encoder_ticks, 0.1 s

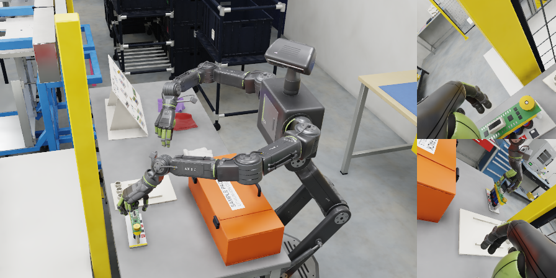R joints 80 51 -77 101 98 -56 -20, 500 -131 142, 4 8 -100, 42 90 9, 44, tips 14 17 124, 24 76 126, 6 77 125, -10 40 66, -22 39 59. L joints 95 34 -104 64 76 -51 39, 685 241 112, 0 0 -100, -100 -1 0, 51, tips 15 -14 124, 24 -80 125, 6 -80 125, -10 -40 66, -22 -39 59. Torso joints 419. Base. Camera 754 1515 1257, -21 -81 -55, -97 23 3
2963,2630,1172,3196,3165,1410,1822,44,14,17,124,24,76,126,6,77,125,-10,40,66,-22,39,59,3131,2432,862,2777,2916,1471,2495,51,15,-14,124,24,-80,125,6,-80,125,-10,-40,66,-22,-39,59,419,0,0,2048

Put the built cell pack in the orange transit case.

2965,2630,1173,3196,3166,1408,1823,44,15,18,124,23,76,126,6,77,125,-10,40,67,-21,39,59,3141,2429,834,2777,2929,1487,2502,50,15,-14,124,24,-79,125,6,-80,125,-10,-40,66,-21,-39,59,417,0,0,2048
